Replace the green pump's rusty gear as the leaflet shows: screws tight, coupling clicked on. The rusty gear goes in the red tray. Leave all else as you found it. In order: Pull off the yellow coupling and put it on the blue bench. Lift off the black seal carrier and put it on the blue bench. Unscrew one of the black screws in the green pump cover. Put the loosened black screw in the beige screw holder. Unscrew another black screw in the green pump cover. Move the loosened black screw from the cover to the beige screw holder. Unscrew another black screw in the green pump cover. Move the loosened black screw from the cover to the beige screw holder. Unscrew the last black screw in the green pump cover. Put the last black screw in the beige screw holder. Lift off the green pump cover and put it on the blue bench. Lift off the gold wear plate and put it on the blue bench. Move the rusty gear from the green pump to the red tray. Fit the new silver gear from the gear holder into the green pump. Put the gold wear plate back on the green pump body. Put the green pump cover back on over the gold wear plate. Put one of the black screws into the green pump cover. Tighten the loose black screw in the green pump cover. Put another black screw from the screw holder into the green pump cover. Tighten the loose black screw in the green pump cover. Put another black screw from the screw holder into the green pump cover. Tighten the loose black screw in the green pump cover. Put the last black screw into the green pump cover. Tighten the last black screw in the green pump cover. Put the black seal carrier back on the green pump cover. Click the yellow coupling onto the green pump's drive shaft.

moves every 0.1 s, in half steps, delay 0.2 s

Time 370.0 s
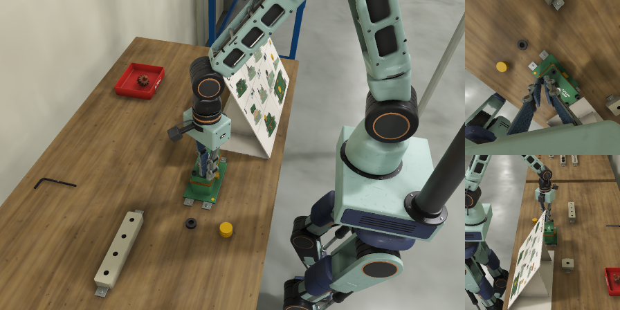C546 R493678410500600500448500585011e555547418

R502502501498604499500
R502502501498606499500
R503502499498606499500
R503502499498604499500
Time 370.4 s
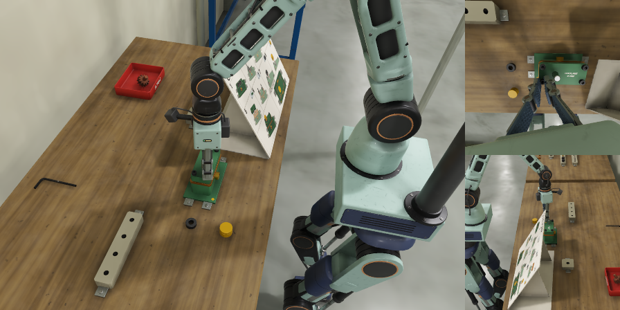C546 R493678410500600500515500599011e555546414

R503502499498602499500
R503502499500604500500
R503502499500604500500
R503502499498604499500
